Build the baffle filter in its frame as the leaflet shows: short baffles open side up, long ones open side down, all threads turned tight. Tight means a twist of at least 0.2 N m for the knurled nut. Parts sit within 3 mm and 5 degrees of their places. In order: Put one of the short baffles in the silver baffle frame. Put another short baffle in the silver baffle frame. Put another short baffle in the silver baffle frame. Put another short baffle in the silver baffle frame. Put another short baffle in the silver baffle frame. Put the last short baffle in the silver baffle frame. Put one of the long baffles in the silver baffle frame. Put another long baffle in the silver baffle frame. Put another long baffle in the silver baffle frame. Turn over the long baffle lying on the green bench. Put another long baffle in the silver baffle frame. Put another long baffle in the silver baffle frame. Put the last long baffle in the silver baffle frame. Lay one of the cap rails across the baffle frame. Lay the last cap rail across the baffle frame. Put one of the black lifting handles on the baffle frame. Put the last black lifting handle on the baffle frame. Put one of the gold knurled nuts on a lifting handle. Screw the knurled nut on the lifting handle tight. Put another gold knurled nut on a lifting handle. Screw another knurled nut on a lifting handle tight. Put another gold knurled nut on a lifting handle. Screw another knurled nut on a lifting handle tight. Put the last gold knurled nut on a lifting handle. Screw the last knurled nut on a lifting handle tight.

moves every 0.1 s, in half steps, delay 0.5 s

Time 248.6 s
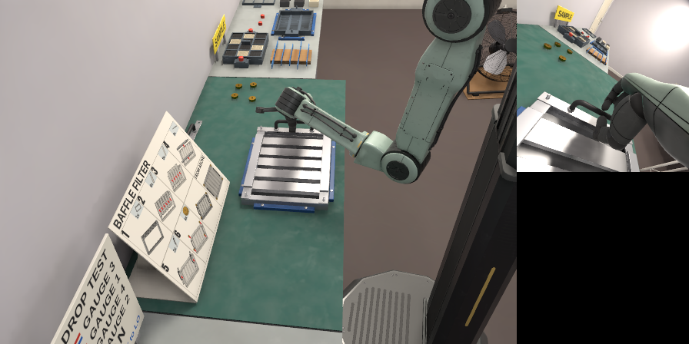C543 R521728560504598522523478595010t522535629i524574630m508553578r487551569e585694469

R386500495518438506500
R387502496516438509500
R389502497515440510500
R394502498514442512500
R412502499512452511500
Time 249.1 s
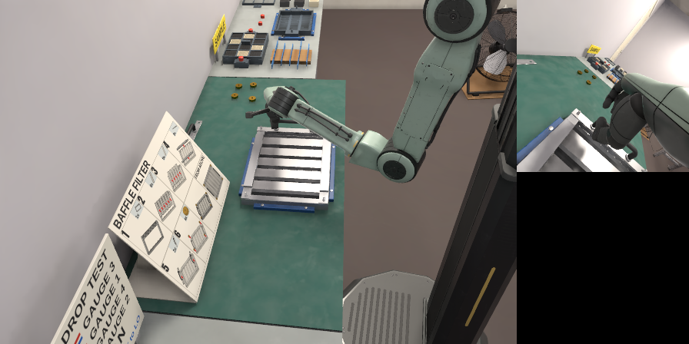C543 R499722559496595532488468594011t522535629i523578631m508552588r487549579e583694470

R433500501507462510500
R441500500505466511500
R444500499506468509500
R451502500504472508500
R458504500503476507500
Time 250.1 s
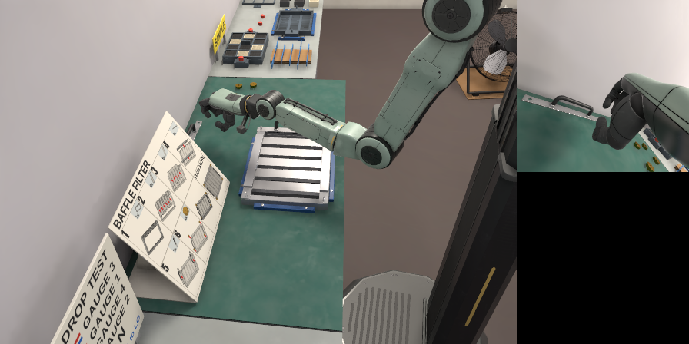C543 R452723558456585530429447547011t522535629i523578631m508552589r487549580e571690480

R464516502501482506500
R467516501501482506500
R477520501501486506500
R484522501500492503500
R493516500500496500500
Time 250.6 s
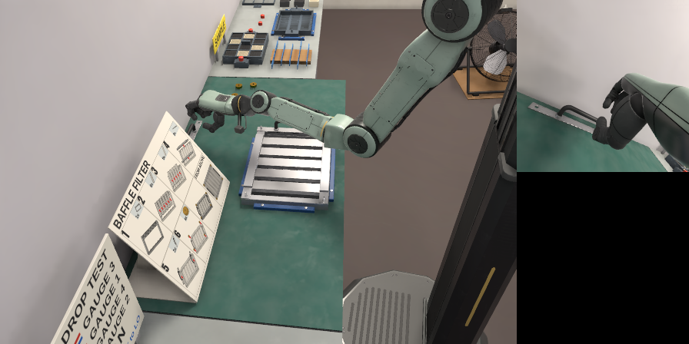C543 R440724558446581522425442530011t522535629i523578631m508552589r487549580e564687487

hold
hold
hold
hold
R492510504499500502500
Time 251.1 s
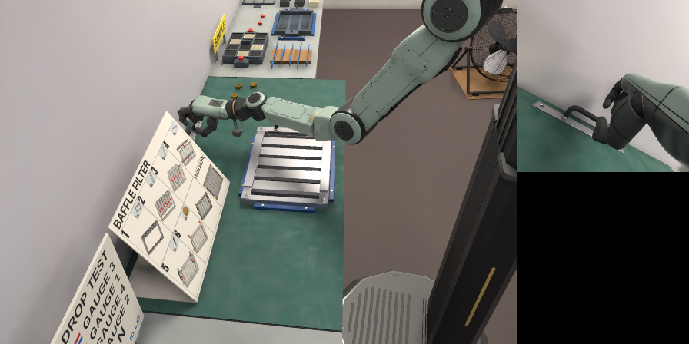C543 R433729559441579516424439520011t522535629i523578631m508552589r487549580e556681495

R487520505
R484522506
R483522503
R483520503
R488518504
R493510503
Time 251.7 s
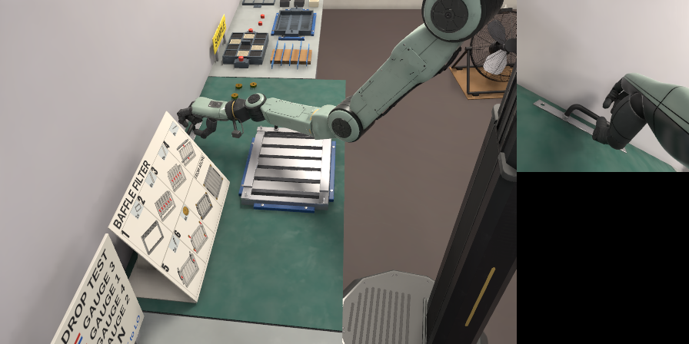C543 R432731559440579515424438520011t522535629i523578631m508552589r487549580e554680496

hold
hold
Rt500501500i500498500
Rt500504500i501495500
hold
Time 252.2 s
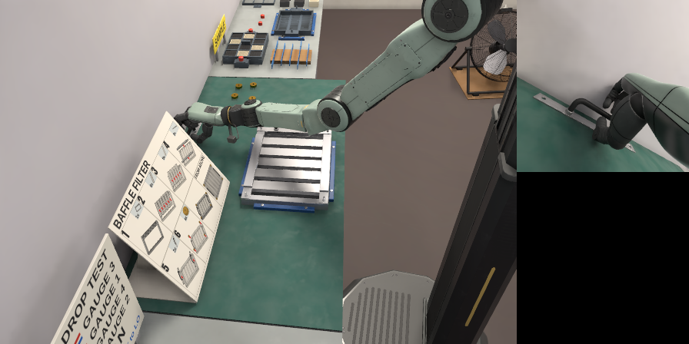C543 R428737560440579515424438520011t522535629i523578631m508552589r487549580e548675500

Rt500504500i501495500
Ri500495500
Rt500499500i500495500
Rt500496500i500495500
Ri501495500
Rt500500499i500499500
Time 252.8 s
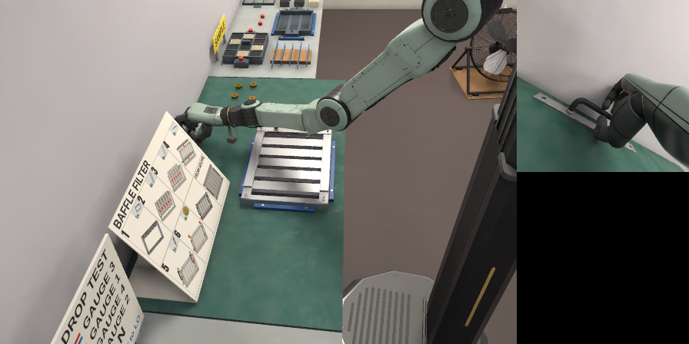C543 R428737560440579515424438520005t522538629i524573631m508552589r487549580e547675501

Rt500505498i500498498m500500499r500500499
Rt501509497i501495496m500500496r500500496
Rt501509497i502493496
Rm500500496r500500496
Rt501508497i501492496m500500496r500500497
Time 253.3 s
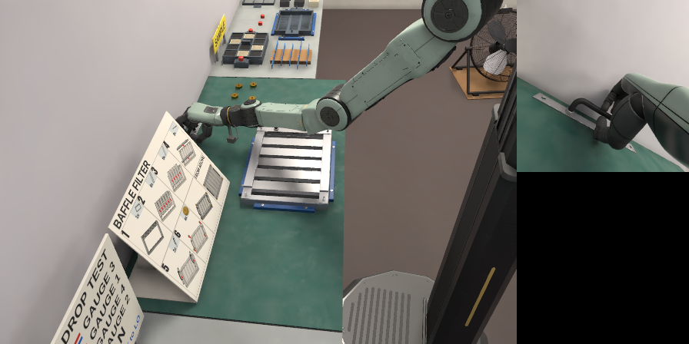C543 R428736560440579515424438520004t522536629i525567631m508552589r487549580e547675501

R500496500m500500496r500500497
R500484500t501508497m500500496r500501497
R500468500m500500496r500501497
R501452498
R502440497502498501500m500500497r500501497
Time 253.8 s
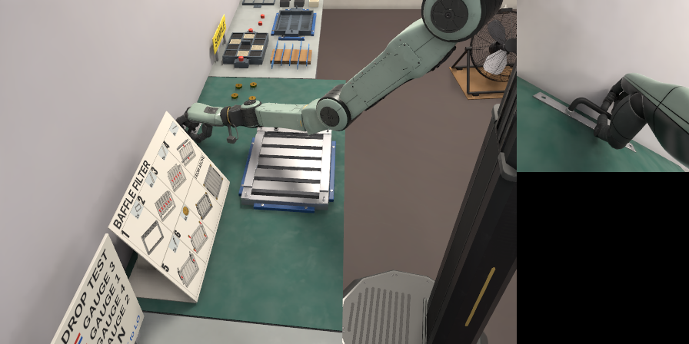C543 R428737560440579515424438520000t523540628i526566630m508552585r487549575e547675501

R503432495
R506420495500496500500m500501498r500501498
R509410491
R515400486499494502500
R522392476499490502500
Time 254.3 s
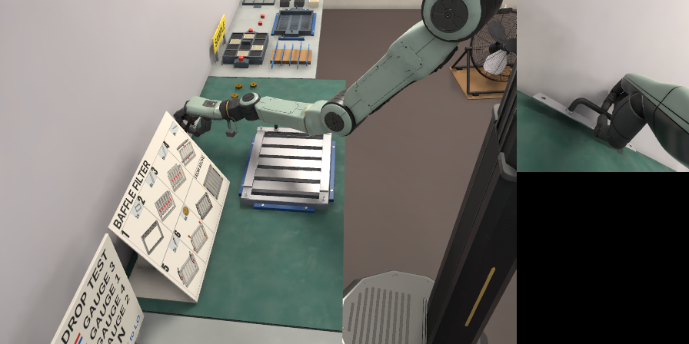C543 R428729560440579515424438520000t522540628i525566630m508552579r487550570e550677498

R531388470500488500500
R538390463498484499500
R544396452498480499500
R551404443497476500500
R556416435497472500500
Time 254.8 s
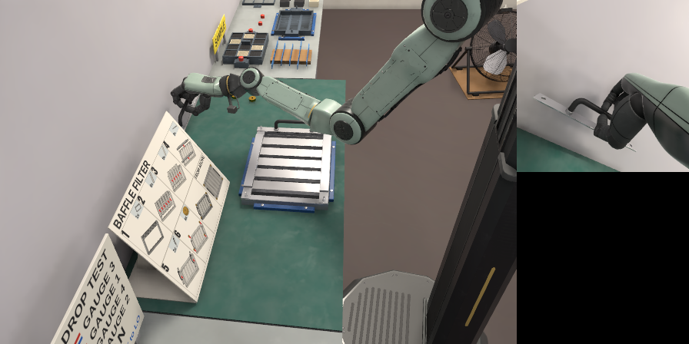C543 R431704557439578513423438516000t522540628i525566630m508553576r487551568e556681494

R561426425500470500500
R564436418500466500500
R565448412497462500500
R563460405497460500500
R561470401498460499500
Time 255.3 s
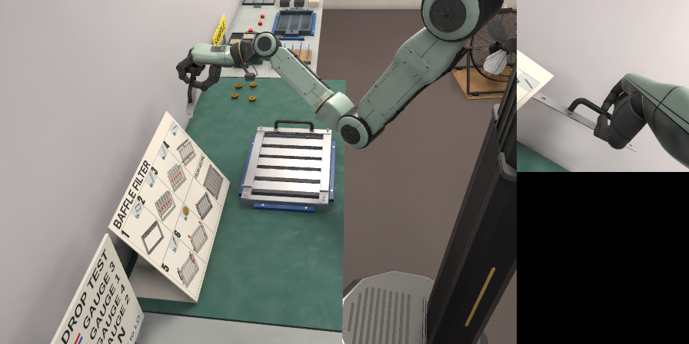C543 R443676543438578503422438503000t522540628i525566630m508553576r487551568e560684493

R559480397498460499500
R555488392497458498500
R550494388497456498500
R544498386497458500500
R540502386497458500500
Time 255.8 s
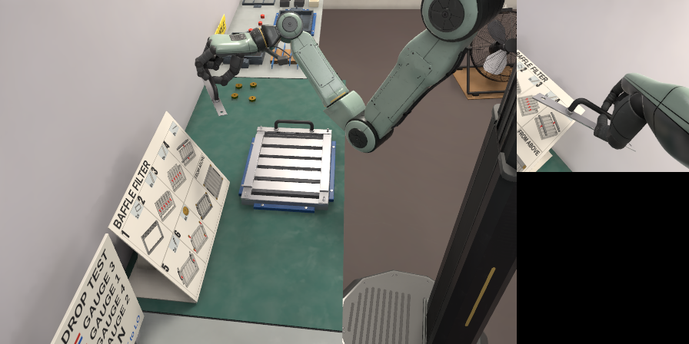C543 R461661519440578484425438478000t522540628i525566630m508553576r487551568e565686491

R536506383498458499500
R535510382498460499500
R530518382497460500500
R525524383497462500500
R522530383497464500500
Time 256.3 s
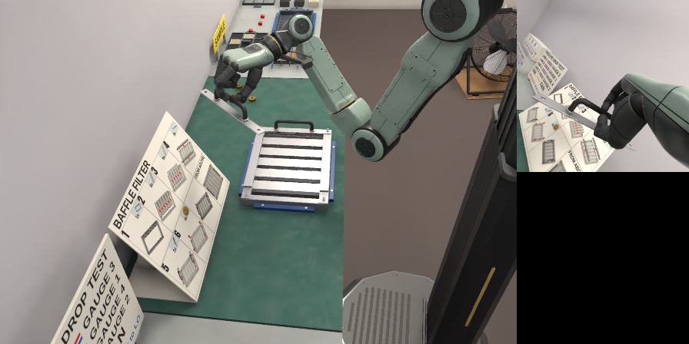C543 R476659487450579463437438453000t522540628i525566630m508553576r487551568e569689485

R521538385497466500500
R518548388497466500500
R514560394497470500500
R511572402497474500500
R509584415497476500500
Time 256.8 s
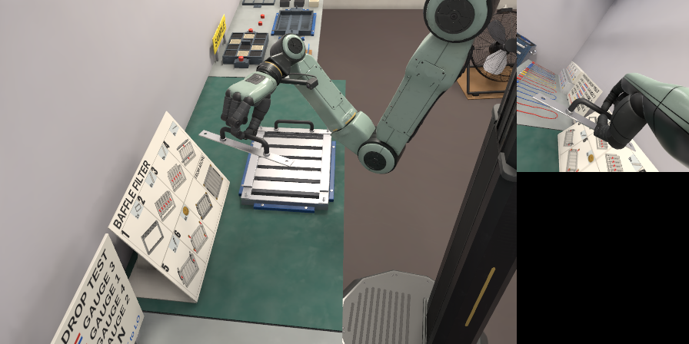C543 R485664454467579449456439434000t522540628i525566630m508553576r487551568e571691476

R507598431499480502500
R504600449499486502500
R503590468497492500500
R503574482
R502554494t501509496i501493497m500501499
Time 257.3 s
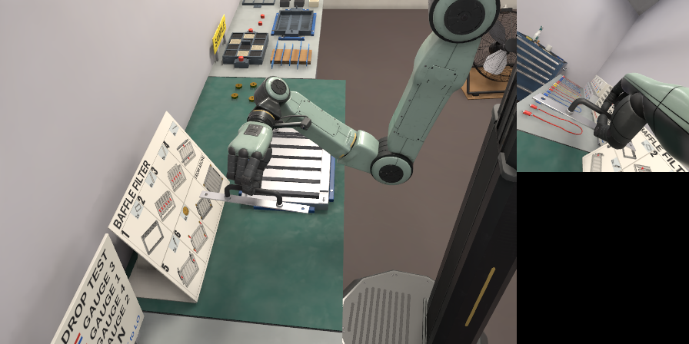C543 R489681425482579441476439425000t522540628i525566630m508553576r487551568e576693467

R501532498
R500512500
R500502500
hold
hold
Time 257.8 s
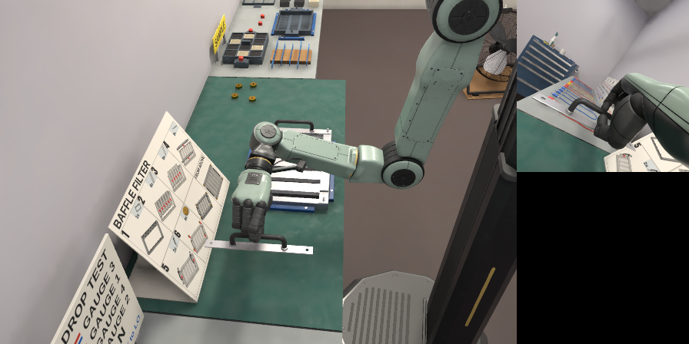C543 R491705415488578439483438423000t522540628i525566630m508553576r487551568e581694464

hold
B500500499
B500500496
B500500491
B500500485
B500500481
B500500477
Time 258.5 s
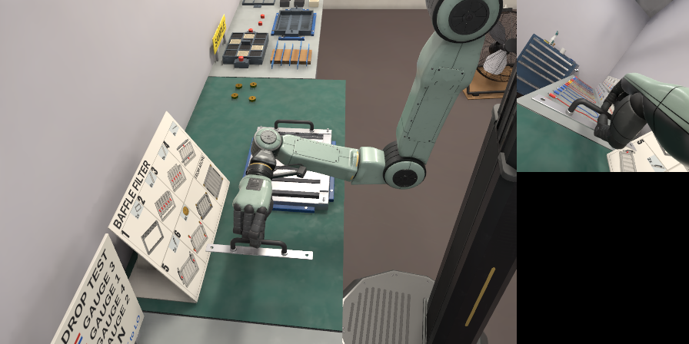C543 R491708415488578439483438423001t522540628i525566631m508554575r487551568e582694464

B500500472
B500500467
B500500463
R500500503 B500500460
B500500456
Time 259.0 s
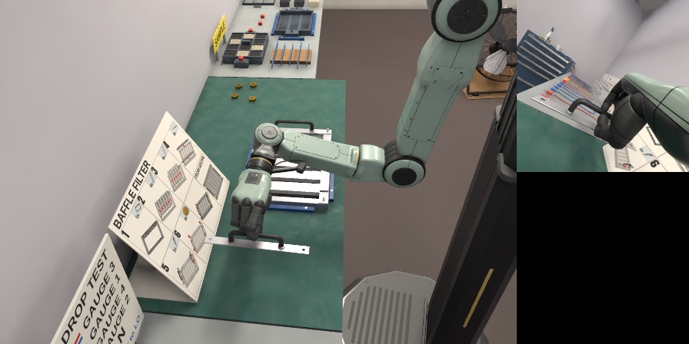C543 R489708421484578440479438424001t522540628i525566631m508554575r487551568e583694465

B500500452
B500500449
B500500446
B500500443
B500500441
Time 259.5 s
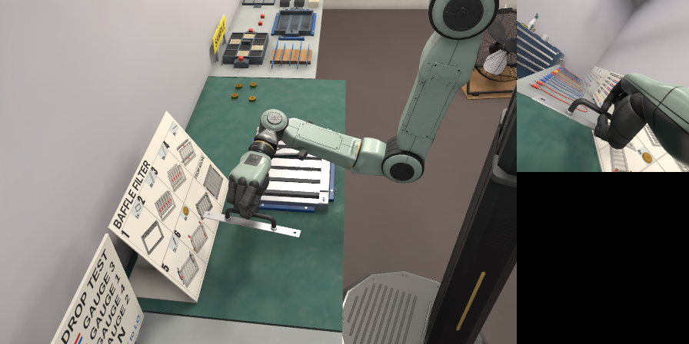C543 R485708439476578443469438428001t522540628i525566631m508554575r487551568e584694469

B500500438
B500500436
B500500434
B500500433
B500500432
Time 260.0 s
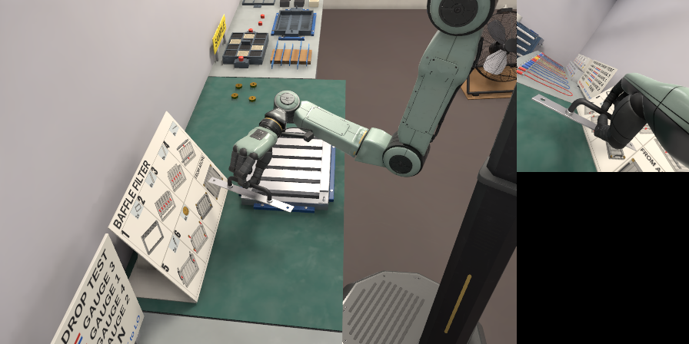C543 R484708466465578449455438436001t522540628i525566631m508554575r487551568e587694475

B500500431
B500500431
R502498501 B500500431
B500500431
B500500432
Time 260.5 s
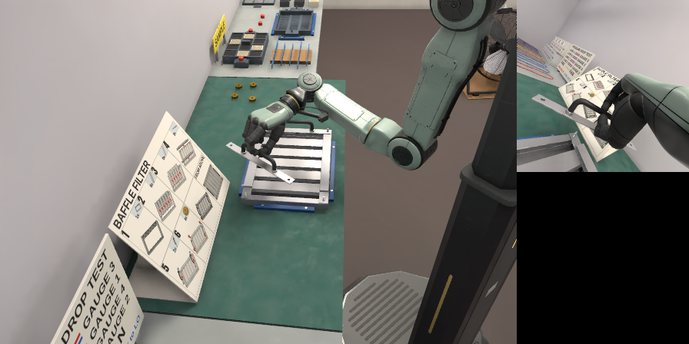C543 R490708499453578459440438450001t522540628i525566631m508554575r487551568e592694481

B500500432
B500500433
B500500435
B500500437
B500500439
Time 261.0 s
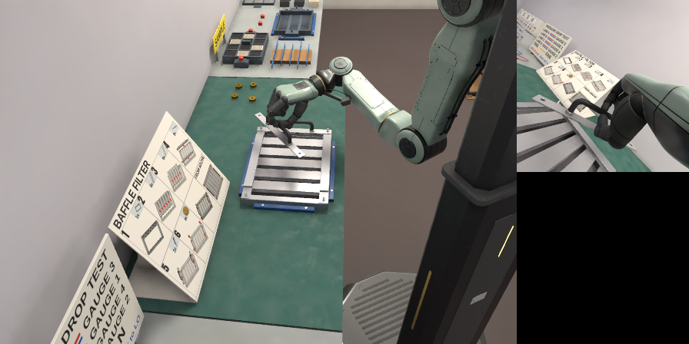C543 R506708530444578473429438468001t522540628i525566631m508554575r487551568e599694486

B500500442
B500500445
B500500447
R498500499 B500500450
B500500454
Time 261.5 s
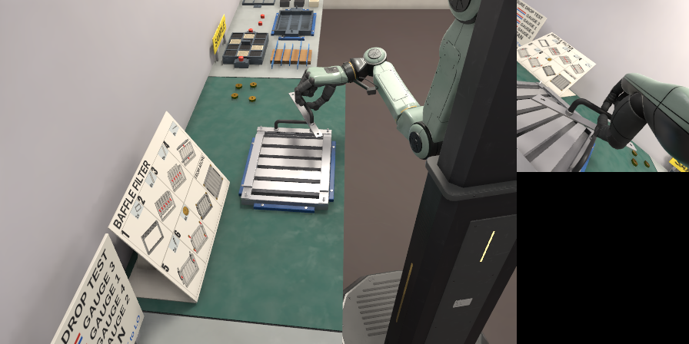C543 R528708555439578488423438487001t522540628i525566631m508554575r487551568e607694489

B500500458
B500500462
B500500466
B500500470
B500500474
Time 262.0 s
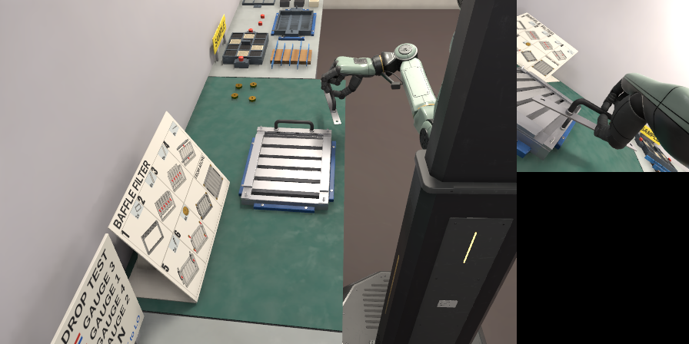C543 R550708570438578501422438503001t522540628i525566631m508554575r487551568e614694489

B500500479
B500500484
R497498500 B500500488
B500500493
B501500497
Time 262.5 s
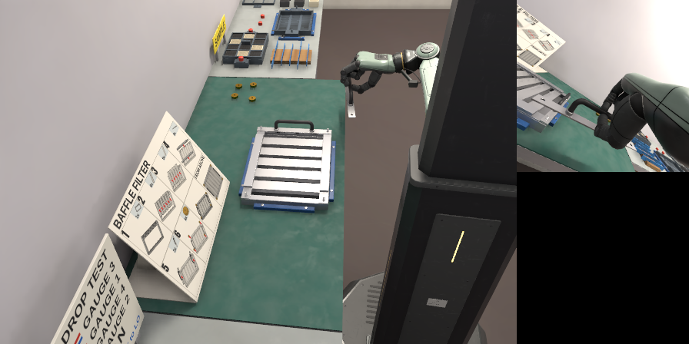C543 R565708578439578510423438513001t522540628i525566631m508554575r487551568e618694489

B507500500
B517500501
B528500501
B537500501
R502502504498498499500 B545500501
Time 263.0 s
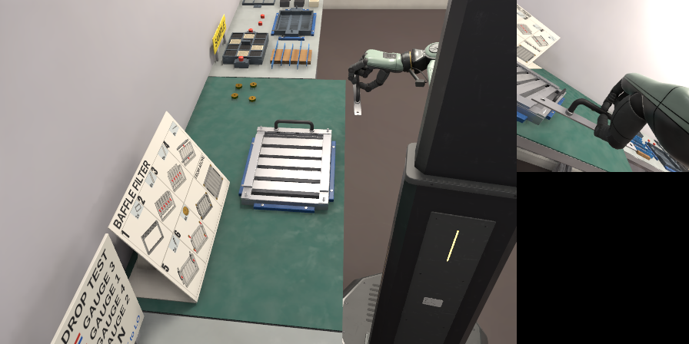C543 R571708580439578513424438517001t522540628i525566631m508554575r487551568e620694488

R502500501 B551500500
B555500500
B556500501
B555500501
B552500500
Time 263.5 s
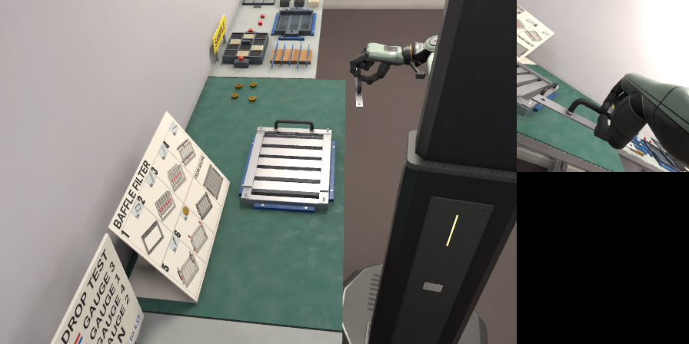C543 R575708594439578513423438517001t522540628i525566631m508554575r487551568e623694499

B546500500
B538500501
B528500501
B518500500
hold
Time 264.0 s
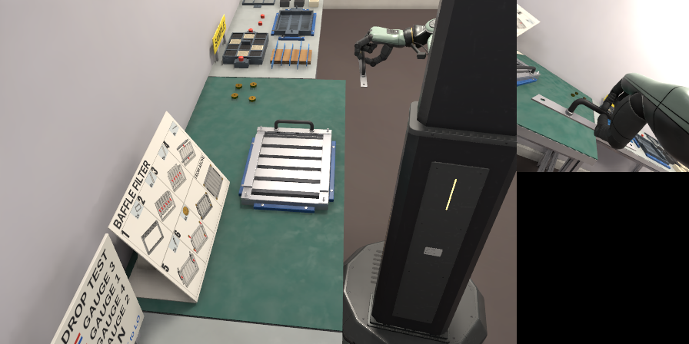C543 R583708623440579512423438517001t522540628i525566631m508554575r487551568e631694529

B501500502
B499500507
B500500512
B500500516
B500500521
